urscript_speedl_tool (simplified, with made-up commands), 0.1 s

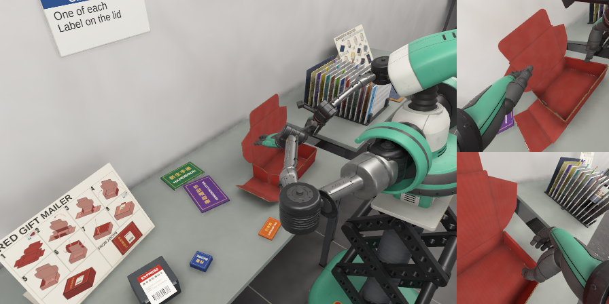R 302 801 1197, -32 95 0, 27 9 96, 56, tips 15 11 124, 21 83 126, 4 82 125, -12 83 121, -28 85 109. L 151 735 977, 9 98 18, 49 11 -87, 28, tips 56 -104 74, 26 -141 100, 4 -153 102, -17 -142 101, -40 -123 85. Base. Camera 930, -3 59 81, 100 6 0

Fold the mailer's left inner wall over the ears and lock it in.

right: speedl(in_tool([0.021, -0.014, 0.003, 0.13, -0.17, -0.66]), a=5)
right: rq_move(95)
right: set_thumb([0.000, -0.014, 0.000])
right: set_index([0.000, 0.009, 0.000])
right: set_middle([0.000, 0.000, 0.000])
right: set_ring([0.000, 0.000, 0.000])
right: set_little([0.000, 0.000, 0.000])
left: speedl(in_tool([-0.054, 0.031, -0.008, -0.16, -0.05, -0.70]), a=5)
left: rq_move(180)
left: set_thumb([0.000, 0.000, 0.000])
left: set_index([0.000, 0.000, 0.000])
left: set_middle([0.000, 0.000, 0.000])
left: set_ring([0.000, 0.000, 0.000])
left: set_little([0.000, 0.000, 0.000])
set_base([0.000, 0.000, 0.00])
